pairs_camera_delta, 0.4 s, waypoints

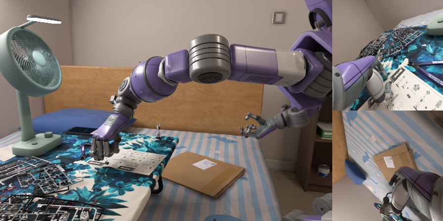R 324 54 1131, -95 -29 9, -23 87 43, 23, tips 17 21 107, 17 73 108, 6 43 74, -10 40 66. L -176 146 780, -1 97 23, 56 -19 80, 9, tips 17 -30 106, 18 -64 107, 6 -44 74, -10 -40 66. Camera 563, 1 -97 -24

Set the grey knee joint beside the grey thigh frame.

R: grip=+1 thumb thumb_x=+0 thumb_y=+0 thumb_z=+0 index index_x=+0 index_y=+0 index_z=+0 middle middle_x=+0 middle_y=+0 middle_z=+0 ring ring_x=+0 ring_y=+0 ring_z=+0 | L: position x=+1 y=+19 z=+4 rotation rx=+0.1 ry=+0.0 rz=+0.0 grip=+1 thumb thumb_x=+0 thumb_y=+1 thumb_z=+0 index index_x=+0 index_y=+1 index_z=+0 middle middle_x=+0 middle_y=+0 middle_z=+0 ring ring_x=+0 ring_y=+0 ring_z=+0
